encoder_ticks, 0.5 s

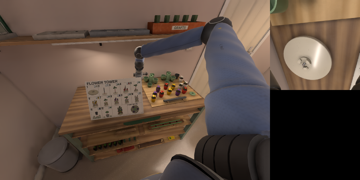R joints 116 47 -130 100 -63 0 -17, 836 -405 75, 22 -9 -97, -90 36 -23, 152, tips 0 -119 156, 15 119 160, -15 119 160. Torso joints 601. Base. Head -25 39. Camera 134 -43 648, 70 -33 -64, -42 -91 0
3364,2579,573,3190,1333,2052,1849,152,0,-119,156,15,119,160,-15,119,160,601,0,0,2048,1764,2493

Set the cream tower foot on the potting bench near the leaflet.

3297,2494,619,3063,1339,2107,1779,152,0,-119,156,15,118,160,-15,118,160,601,0,0,2048,1765,2493
